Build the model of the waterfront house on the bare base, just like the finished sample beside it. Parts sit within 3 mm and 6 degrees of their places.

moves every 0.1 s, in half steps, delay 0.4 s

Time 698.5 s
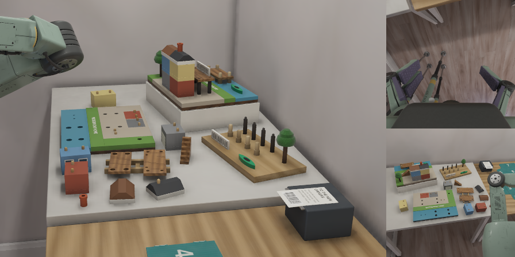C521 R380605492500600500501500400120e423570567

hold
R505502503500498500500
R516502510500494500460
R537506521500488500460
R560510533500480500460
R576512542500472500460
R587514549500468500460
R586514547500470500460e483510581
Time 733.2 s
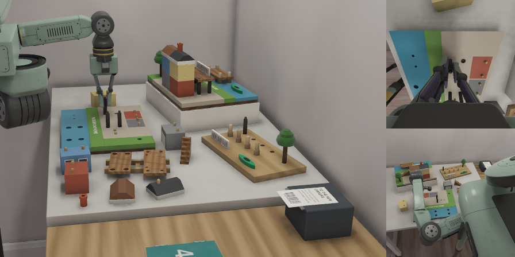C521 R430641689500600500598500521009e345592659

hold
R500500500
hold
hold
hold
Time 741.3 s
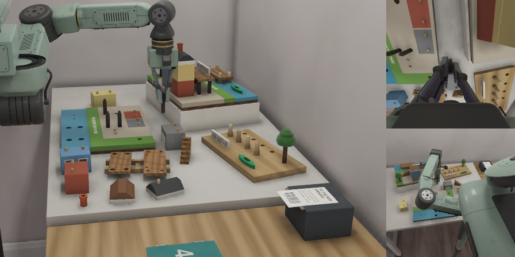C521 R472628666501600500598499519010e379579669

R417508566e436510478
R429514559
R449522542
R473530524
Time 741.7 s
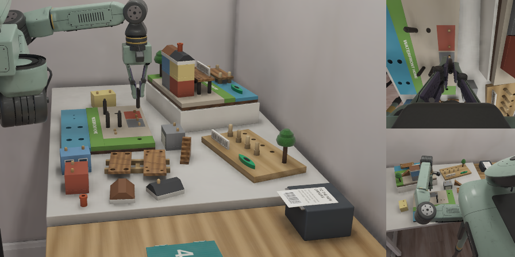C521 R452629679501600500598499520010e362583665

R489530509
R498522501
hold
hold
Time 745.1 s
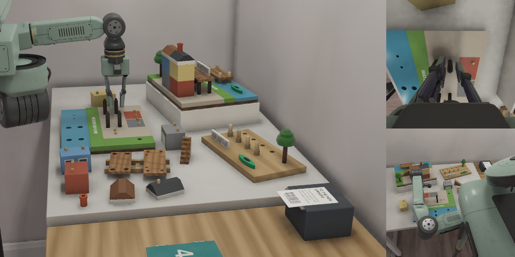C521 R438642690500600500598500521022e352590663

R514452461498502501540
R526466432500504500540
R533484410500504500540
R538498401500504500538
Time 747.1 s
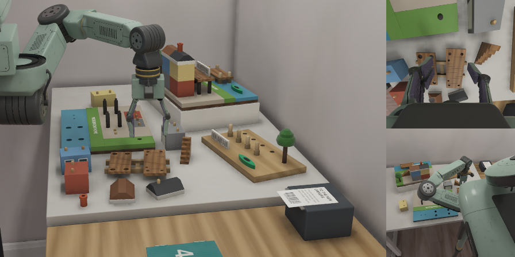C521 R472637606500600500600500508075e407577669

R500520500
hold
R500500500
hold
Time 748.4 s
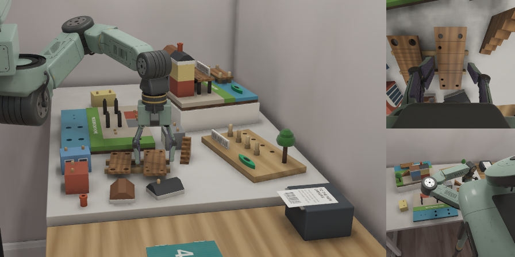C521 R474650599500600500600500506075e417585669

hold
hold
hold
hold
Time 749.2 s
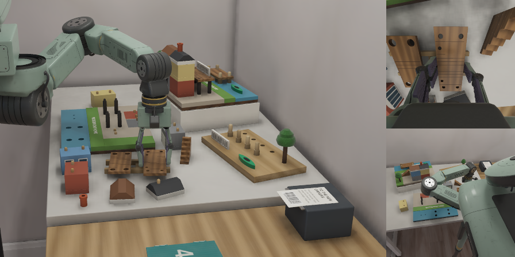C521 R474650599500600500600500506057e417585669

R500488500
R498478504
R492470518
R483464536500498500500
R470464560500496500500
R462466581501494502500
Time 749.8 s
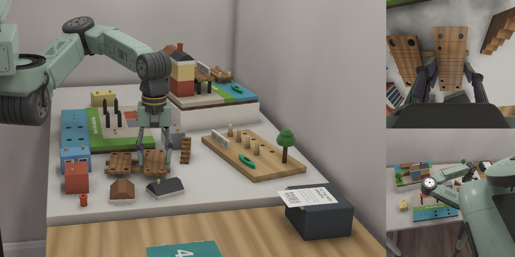C521 R474649599500600499600500506057e417584669

R457470590501494502500
R456472593501494502500
R455472595
R455472595501496502500
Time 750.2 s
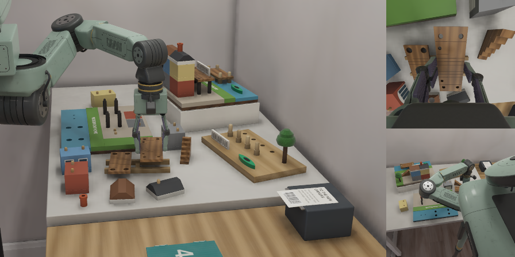C521 R469641609501600499600500508057e401584672

R455472595501494502500e403494483
R456474596501494502500e406476473
R456474593501494502500e418482473
R455472595500494500500e425474465
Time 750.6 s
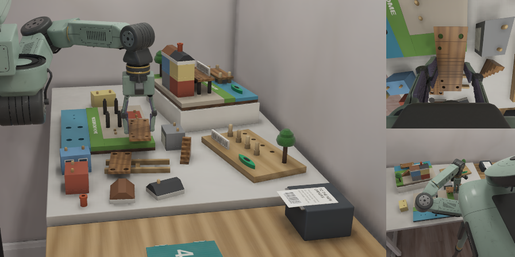C521 R460635628500600499599500512057e379588672

R455472595500494500500e434476467
R453474596e448490474
R458482592503496500500e460504482
R461496584503494500500e466486476
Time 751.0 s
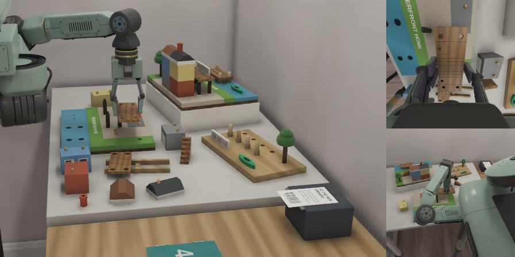C521 R450630648500600499599500516057e361584665

R470514563e475484480
R482532537e485502492
R493538517
R500530506
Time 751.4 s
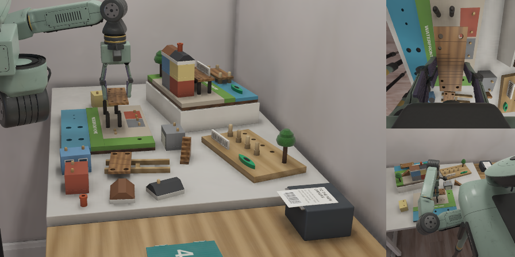C521 R440625667500600499598500519057e351583660

R500516500
hold
hold
hold
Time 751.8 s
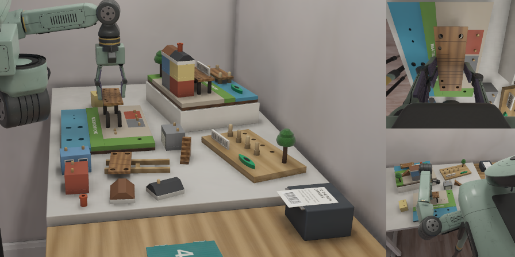C521 R437631674500600500598500520057e349584659

hold
R502502499
R502506499
R500510500
R500512500
R500512500
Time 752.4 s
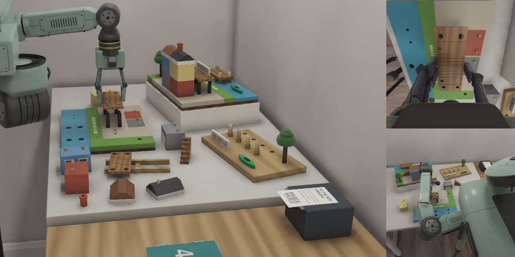C521 R437633674500600500598500521057e349585659

R500512500
R500510500
R500512500
R500510500
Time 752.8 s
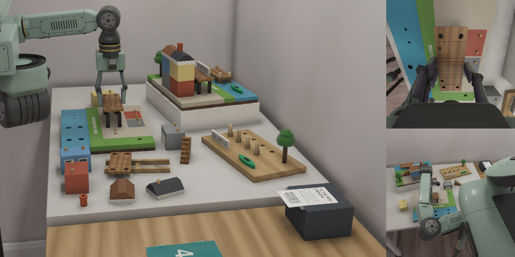C521 R437635674500600500598500521057e349586659

hold
hold
R500500500
hold
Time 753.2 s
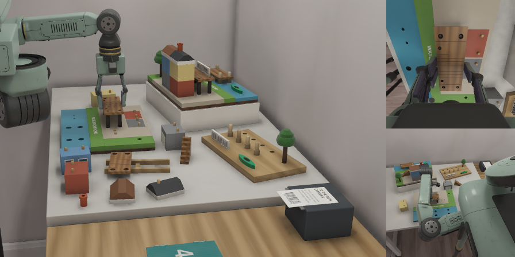C521 R437637674500600500598500521057e348587660

hold
hold
R500500500500500500512
hold
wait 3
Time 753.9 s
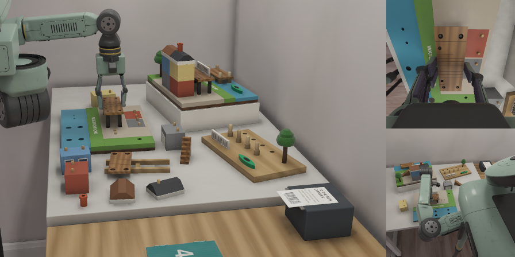C521 R437637674500600500598500521059e348587660

R500490500
R504480499
R519474491500498500500
R538476480500496500460
R565484465500494500460
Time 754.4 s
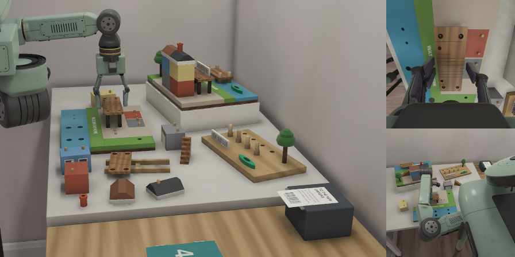C521 R437637674500600500598500521069e348586660

R585496455500492500460
R597502450500492500460
R599504449500492500500
R599502446500492500500
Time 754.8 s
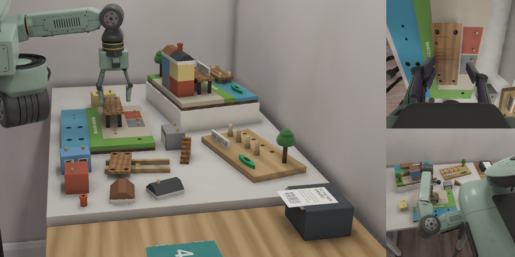C521 R442632672500600500597500523066e355582662

R599502446500492500500
R600502448499492498500
R599502449500492497500e606504506
R599502449500492497500e610520505
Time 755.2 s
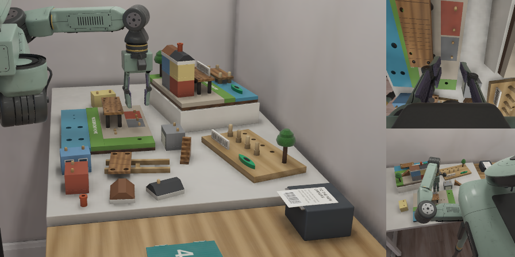C521 R463632661499600500596501528034e376578668

R602504446499492498500
R600504448500492500500
R597502447502492499500
R596502449500492497500
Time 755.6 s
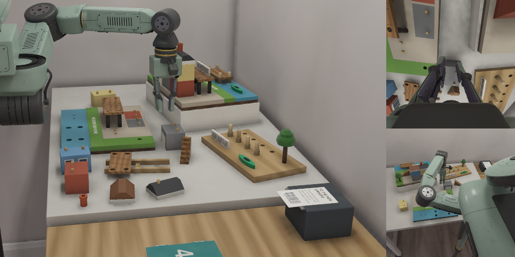C521 R484632651499600500594501534023e400578670

R590506454500492497500
R568516465
R546528476502498499500
R520532493
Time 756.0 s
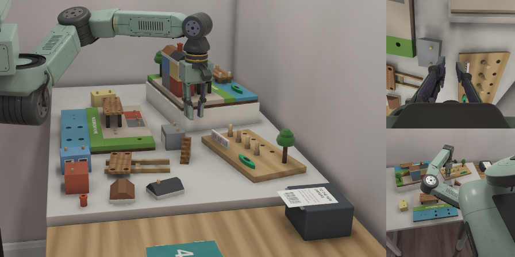C521 R506633639499600500592501540023e423578665

R506530498
R500518500
hold
hold
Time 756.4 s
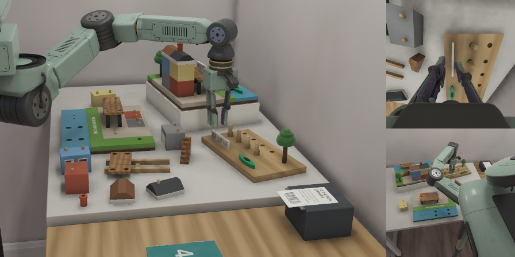C521 R519637633499600500590501543023e434581661

hold
hold
R500508500
R501516502
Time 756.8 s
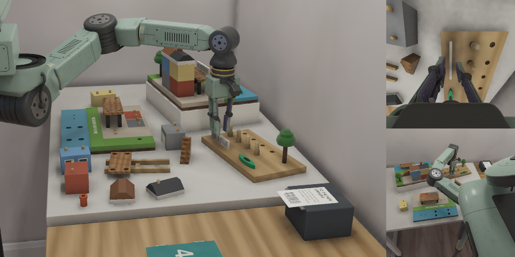C521 R519640633500600500591500542023e434582662

R501530502
R500538500
R500534500
R500522500
R500510500
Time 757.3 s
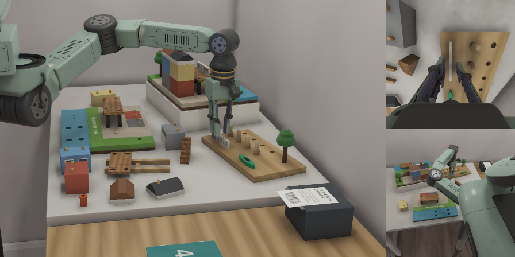C521 R519644633500600500591500542023e434583662

hold
hold
R500500500500498500476
hold
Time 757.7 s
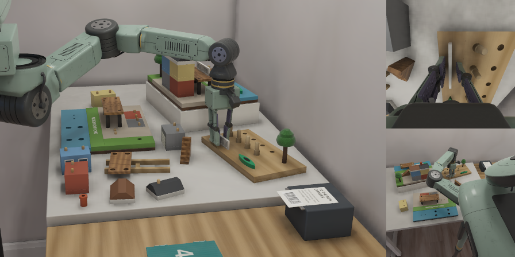C521 R519649633500600500591500542023e434586663

hold
hold
hold
hold
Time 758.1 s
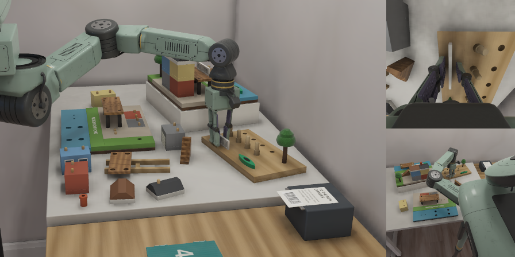C521 R519649633500600500590500543019e434586663

hold
hold
R500498500
R500488500
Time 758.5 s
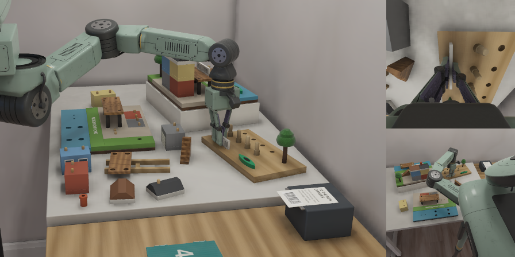C521 R519649633499600500590500543006e434586663

R497474500
R488458505500502500500
R476448512
R450448525500504500500
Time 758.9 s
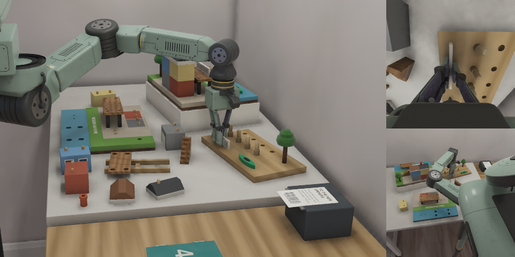C521 R519648633499600500590500543005e434585663

R425458536500506500500
R409470544498506501500
R405480546498506501500
R403484547498508501500
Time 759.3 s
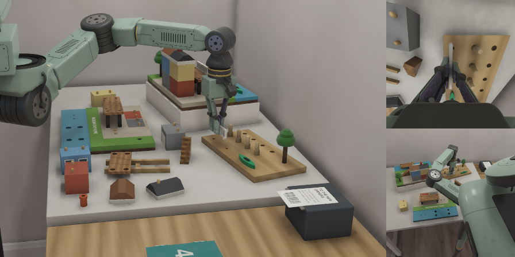C521 R514638635500600500591500542005e428580664

R403484547500508503500
R400486547500508503500
R402486545498508501500
R403486547498506501500
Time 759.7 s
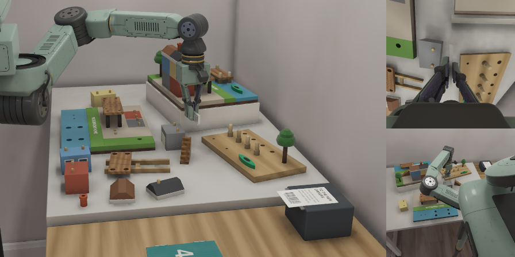C521 R494633645501600500593499537005e407578669

R402484548501506502500
R402486548501508502500
R402486548498508501500
R403486547498508501500
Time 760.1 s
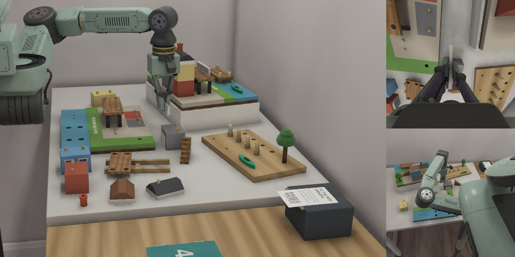C521 R473629654501600499595500532005e384580670

R405486546500508503500e410510469
R405488546500506503500e411486455
R413494541500506500500e423486453
R432506532
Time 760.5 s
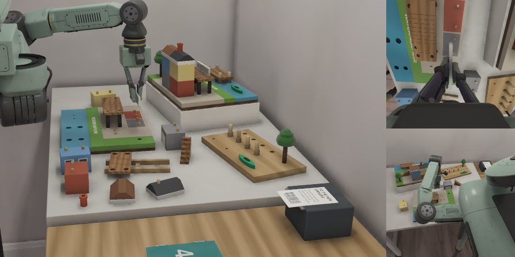C521 R452626664501600500596499527005e363583666

R457518521501504502500
R481526511500502503500
R494526502
R500516500
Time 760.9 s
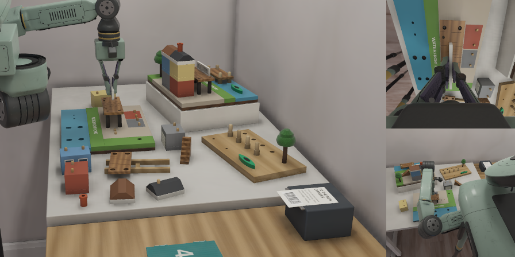C521 R434625672501600500597499522005e346583657

R500506500
hold
hold
hold
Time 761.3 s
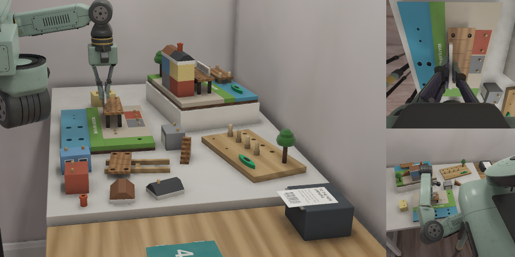C521 R431630673500600500598500521005e344586657

R501502502
R501506502500502500500
R501510502
R500512500
R500512500
R500510500
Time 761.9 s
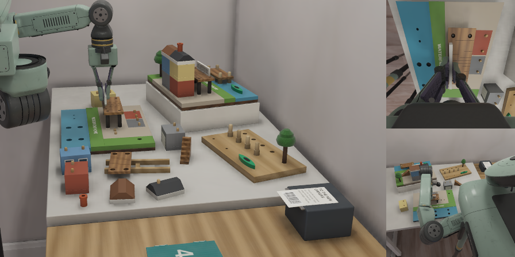C521 R432631673500600500598500521005e344586657

R500510500
R500512500
R500512500
hold
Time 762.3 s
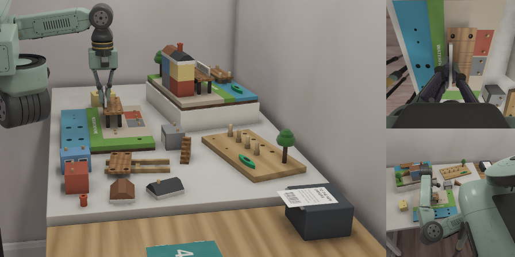C521 R432633673500600500598500521005e344587657

hold
R500500500
hold
hold
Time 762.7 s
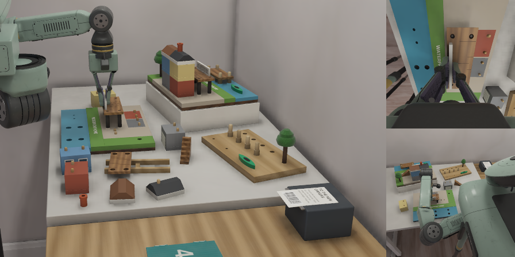C521 R432634673500600500598500521005e344588657

hold
R500500500500500500511
hold
hold
hold
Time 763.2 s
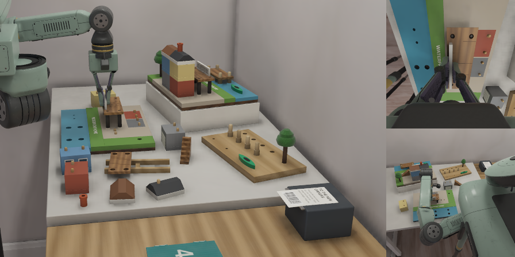C521 R432634673500600500598500521005e344588657

hold
R500490500
R502476499
R506462498
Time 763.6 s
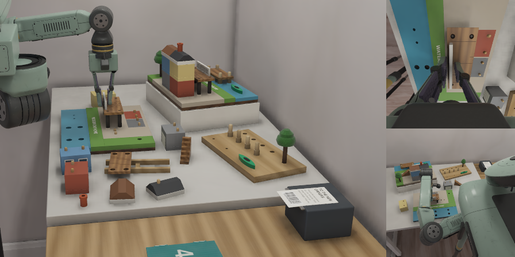C521 R432634673500600500598500521017e344588657

R515456493500500500540
R539464477503500500540
R565476462503500500540
R584488451503500500540
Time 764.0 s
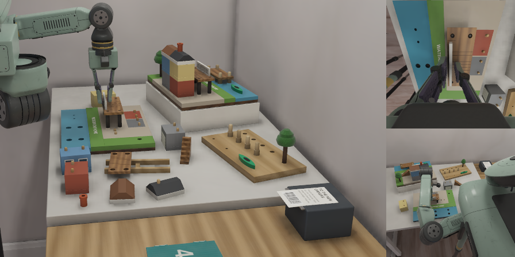C521 R432630673500600500598500521017e345586657

R596492446504500502540
R598494442506500500500
R598494442504500499500
R598494442504500499500e612494525
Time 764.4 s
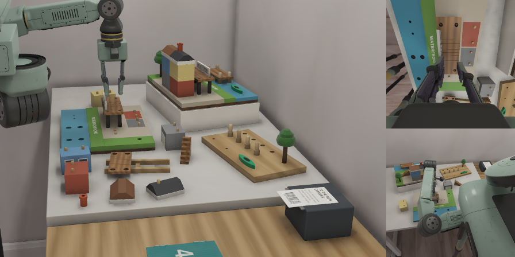C521 R444624666500600502598500521037e356579661

R599494443504500499500e618500520
R601494442503500500500
R599494443504500499500
R596494443504500499500
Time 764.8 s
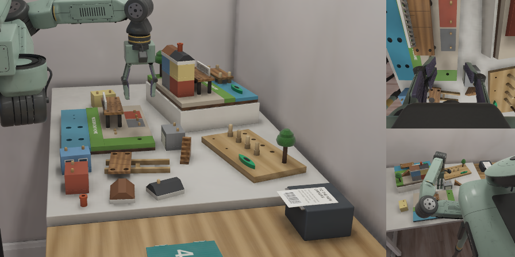C521 R465623654498600505598500521069e378574667

R599492443506500500500e620506486
R599494443506500500500e621514480
R598496442504500499500e609504470
R596492443504500499500
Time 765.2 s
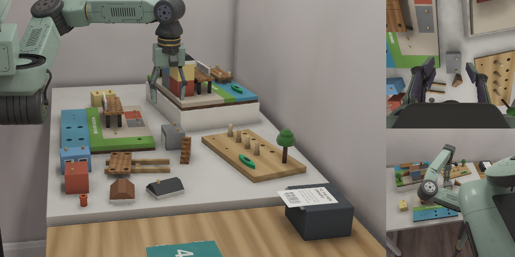C521 R486621642498600508598501521069e403570666

R596492446504500499500
R600494445504500499500
R598494445506500498500
R596494443506500498500
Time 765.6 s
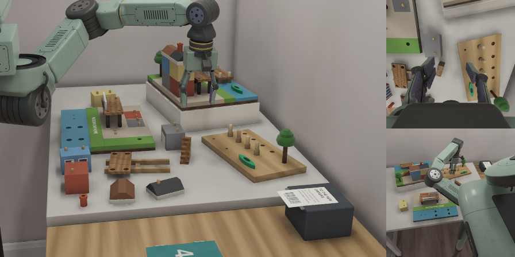C521 R507620630496599511598501521069e428571660

R599494443504500499500
R599494446504500499500
R599494446506502498500
R595494447507502499500
